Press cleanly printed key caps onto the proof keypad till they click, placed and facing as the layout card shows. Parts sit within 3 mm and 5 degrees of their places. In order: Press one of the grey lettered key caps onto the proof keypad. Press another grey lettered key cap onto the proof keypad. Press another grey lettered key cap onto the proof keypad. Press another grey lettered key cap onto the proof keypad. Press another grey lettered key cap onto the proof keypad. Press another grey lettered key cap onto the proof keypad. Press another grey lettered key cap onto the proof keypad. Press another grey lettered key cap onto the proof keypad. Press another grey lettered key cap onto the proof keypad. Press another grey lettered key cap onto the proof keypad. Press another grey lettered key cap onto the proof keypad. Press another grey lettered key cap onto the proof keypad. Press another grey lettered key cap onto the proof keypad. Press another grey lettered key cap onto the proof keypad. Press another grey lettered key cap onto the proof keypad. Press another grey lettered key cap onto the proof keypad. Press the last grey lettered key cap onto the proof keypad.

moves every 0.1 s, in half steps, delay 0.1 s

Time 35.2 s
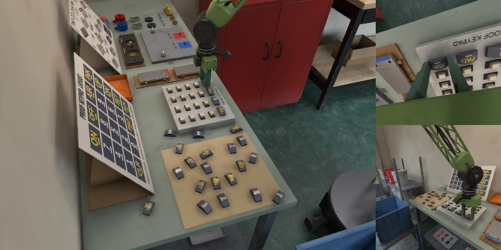C545 R520685491500600500529500404040e593534472

hold
hold
R500494500
R500478500
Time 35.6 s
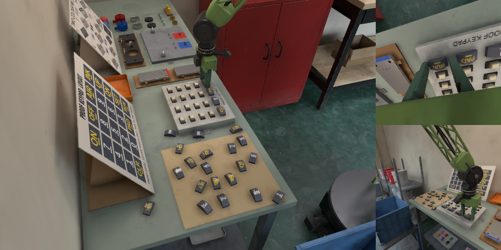C545 R520685491500600500529500404046e593534472

R500466498
R503466494500498500500
R506476480500490500500
R516486453500476500500
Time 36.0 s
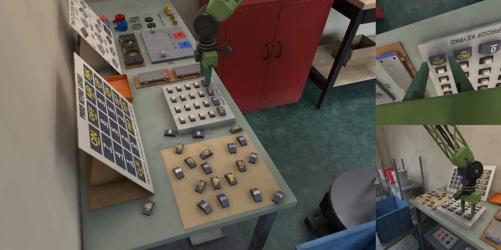C545 R520679490500600500529500404046e596531471

R529494422500462500500
R538500399500452500500
R543500388500446500500
R545500384500444500500
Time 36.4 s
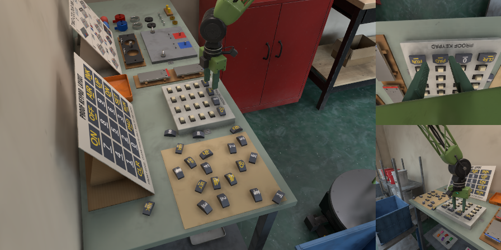C545 R526677475500600500553500415046e598525461

R545500384500444500500
R543498384498442500500
R543500384498442498500
R545500384500444498500
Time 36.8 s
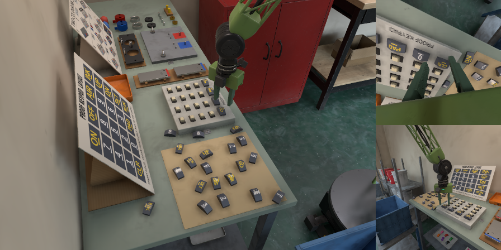C545 R536677449499600500584501446046e601519445

R545500382500444500500
R545500384498444500500
R543500386498444498500
R543498384500444498500
